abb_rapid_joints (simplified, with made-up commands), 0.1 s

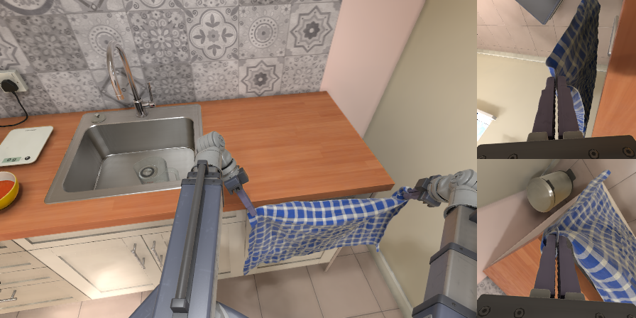R joints -1 92 93 17 -63 -94, 745 -100 946, 46 27 -85, -89 6 -46, 3. L joints 35 6 6 31 -109 -74, 393 267 955, 2 -59 -81, 71 58 -40, 3. Torso joints 658. Camera 26 48 1611, 56 41 -72, 59 -81 0
T_ROB_R: MoveAbsJ [-0.5,92.5,92.9,17.3,-62.6,-93.9], v10, fine, tool0;
T_ROB_R: g_MoveTo 2.7;
T_ROB_L: MoveAbsJ [35.0,6.2,6.1,31.4,-108.7,-74.3], v10, fine, tool0;
T_ROB_L: g_MoveTo 2.9;
Set_torso [658.4];

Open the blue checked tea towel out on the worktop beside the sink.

T_ROB_R: g_MoveTo 0.0;
T_ROB_L: g_MoveTo 4.3;
